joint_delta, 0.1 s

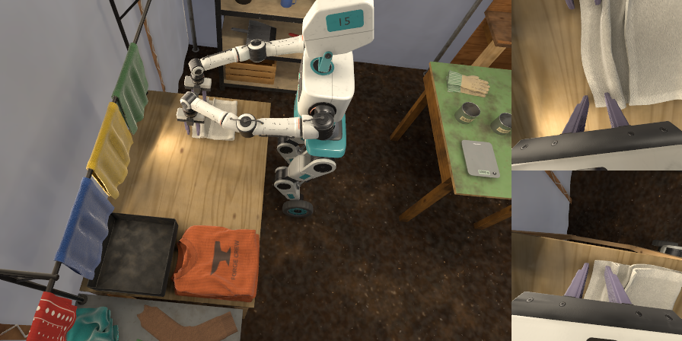R joints 80 -6 -81 20 76 -83 -66, 636 -81 816, 3 0 -100, -100 -2 -3, 39. L joints 78 3 -79 32 -106 84 -61, 635 119 816, 3 0 -100, -100 -3 -3, 39. Torso joints 336. Base. Camera 310 1064 2304, -1 -46 -89, -99 -9 6

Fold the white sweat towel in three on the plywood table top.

R495498506493506482493501 L497494502487511518491501 B500500500
